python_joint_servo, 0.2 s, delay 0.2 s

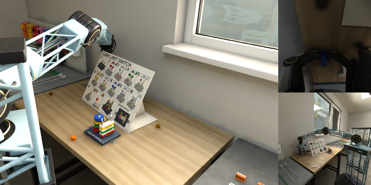R joints 49 74 32 45 -33 67 -133, 783 -562 12, 0 1 -100, -30 95 1, 12, tips 0 -20 158, 30 106 170, 0 16 160, -30 106 170. Torso joints 550. Camera -610 -166 636, 83 -37 -43, -39 -92 3
arm.servo_j([0.857, 1.300, 0.551, 0.791, -0.577, 1.170, -2.315])
arm.gripper.move(0.012)
arm.move_thumb(0.000, -0.020, 0.158)
arm.move_index(0.030, 0.106, 0.170)
arm.move_middle(0.000, 0.016, 0.160)
arm.move_ring(-0.030, 0.106, 0.170)
torso.move(0.550)

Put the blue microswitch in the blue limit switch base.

arm.servo_j([0.882, 1.215, 0.577, 0.865, -0.581, 1.184, -2.275])
arm.gripper.move(0.000)
arm.move_thumb(0.000, -0.017, 0.156)
arm.move_index(0.030, 0.096, 0.175)
arm.move_middle(0.000, 0.010, 0.158)
arm.move_ring(-0.030, 0.096, 0.175)
